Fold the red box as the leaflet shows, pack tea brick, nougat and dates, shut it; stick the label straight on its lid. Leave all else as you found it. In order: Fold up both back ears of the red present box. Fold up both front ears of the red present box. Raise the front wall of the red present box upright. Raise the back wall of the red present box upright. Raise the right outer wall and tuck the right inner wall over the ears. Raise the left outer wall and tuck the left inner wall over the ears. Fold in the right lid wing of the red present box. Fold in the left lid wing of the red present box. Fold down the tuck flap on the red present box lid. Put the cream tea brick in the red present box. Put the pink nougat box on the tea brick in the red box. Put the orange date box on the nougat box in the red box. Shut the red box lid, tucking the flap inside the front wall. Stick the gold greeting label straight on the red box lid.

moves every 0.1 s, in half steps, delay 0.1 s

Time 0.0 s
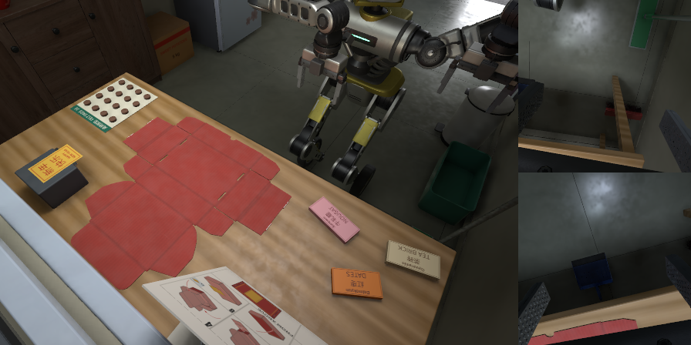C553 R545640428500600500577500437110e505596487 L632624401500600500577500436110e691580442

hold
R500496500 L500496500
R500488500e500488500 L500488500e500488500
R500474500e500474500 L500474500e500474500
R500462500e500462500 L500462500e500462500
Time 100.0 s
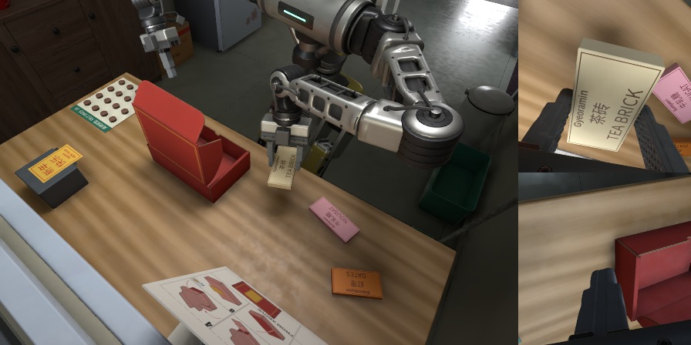C553 R435640447522590462583462459000e441587538 L516650369499596472594491468058e568587333

L415500559497554520500
L415500559498538512500e415498521
L413500559500520504500
L413500559
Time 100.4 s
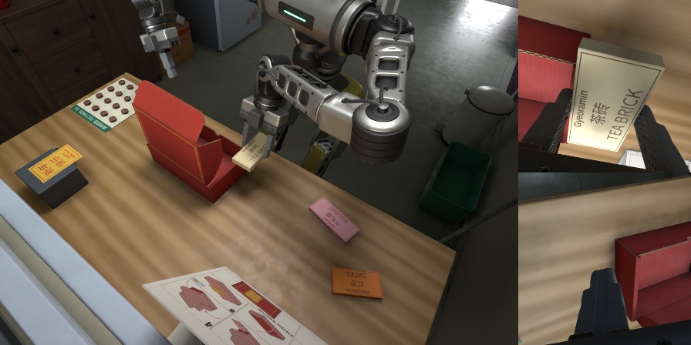C553 R435640447522590462583462459000e441587538 L497650382480594473579500439058e550588336

L415500559
L415500559
L421500555e423504556
L450498534499500502500e454496536
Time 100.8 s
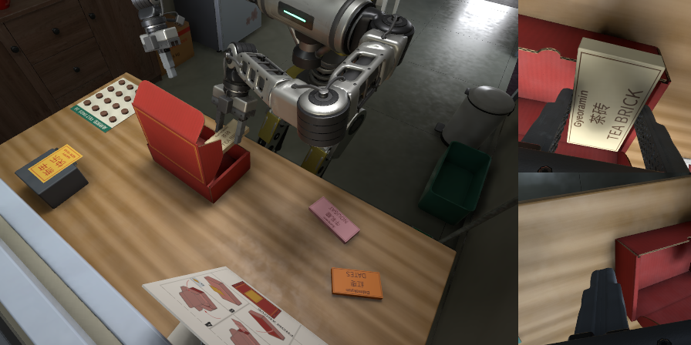C553 R435640447522590462583462459000e441587538 L478650395480594474578500438058e529589347

L483498511
hold
hold
hold
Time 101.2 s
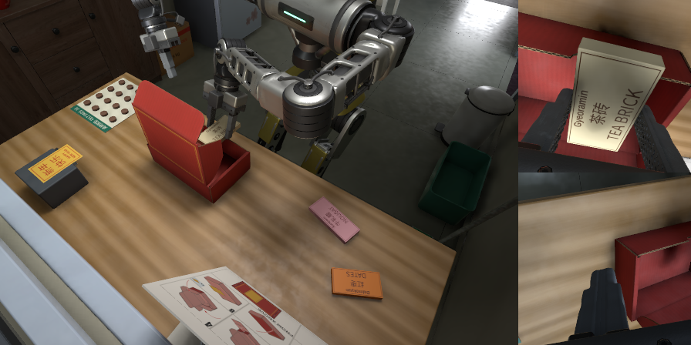C553 R435640447522590462583462459000e441587538 L474650398479594474578500438058e523589351

hold
L503500499
hold
L501500498
hold
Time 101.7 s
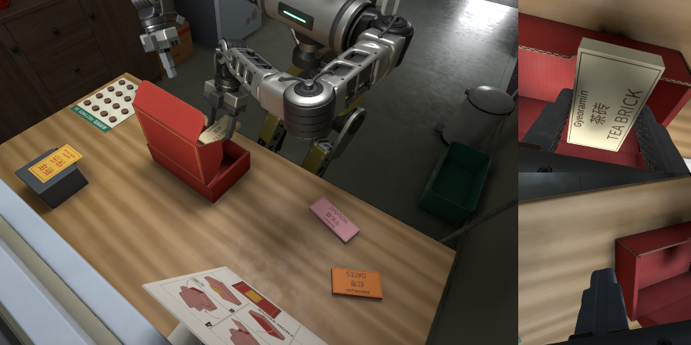C553 R435640447522590462583462459000e441587538 L474650398479594474578500438058e523589351

hold
hold
L470500484
L441506471
L433520468
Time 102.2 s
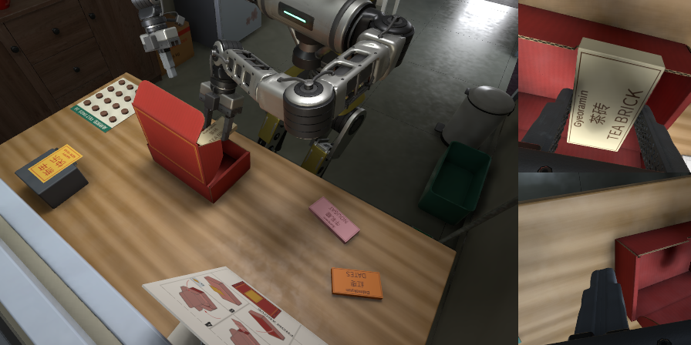C553 R435640447522590462583462459000e441587538 L470650395479594474579500438058e523589351

L442534473
L462554483
L481570493499500502500e491536513
L494578498e493536512
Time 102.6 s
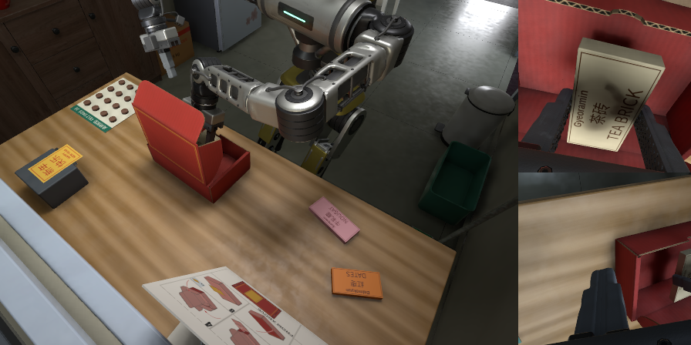C553 R435640447522590462583462459000e441587538 L459660390479594474579500438058e520594354

L498574499e496536511
L500554500
L500528500
L499510502
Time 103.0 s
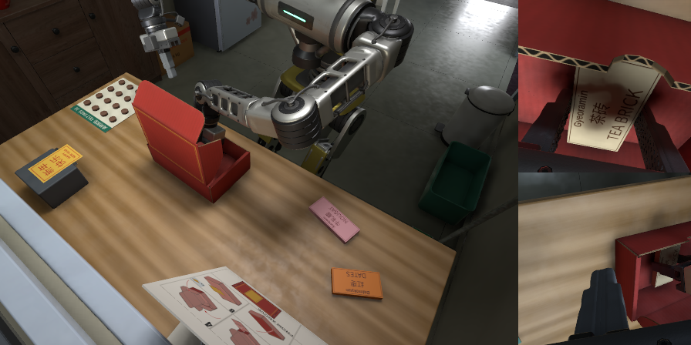C553 R435640447522590462583462459000e441587538 L459674390479594473579500438058e520601356

L500504500500498500516
hold
hold
hold
